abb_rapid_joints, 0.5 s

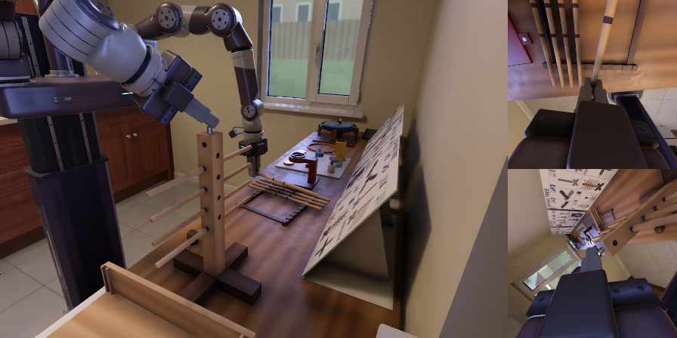R joints 7 51 10 71 -116 -64 160, 594 -76 370, 16 79 -59, -37 -51 -78, 0. L joints 20 65 14 89 -7 10 -27, 443 329 94, 3 3 -100, -24 -97 -4, 9. Torso joints 890. Base. Camera 921 -453 469, -49 79 -37, 85 53 2
T_ROB_R: MoveAbsJ [7.4,50.8,10.3,71.5,-116.1,-63.9,159.9], vmax, fine, tool0;
T_ROB_R: g_MoveTo 0.0;
T_ROB_L: MoveAbsJ [19.5,65.4,13.6,89.0,-6.7,9.7,-26.9], vmax, fine, tool0;
T_ROB_L: g_MoveTo 8.7;
Set_torso [889.9];
Set_base [0.0,0.0,0.0];

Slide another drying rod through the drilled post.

T_ROB_R: MoveAbsJ [7.1,51.2,10.4,71.4,-116.6,-63.4,160.2], vmax, fine, tool0;
T_ROB_R: g_MoveTo 0.3;
T_ROB_L: MoveAbsJ [14.1,52.3,11.4,96.3,-9.2,13.2,-39.9], vmax, fine, tool0;
T_ROB_L: g_MoveTo 0.0;
Set_base [0.0,-0.1,0.0];
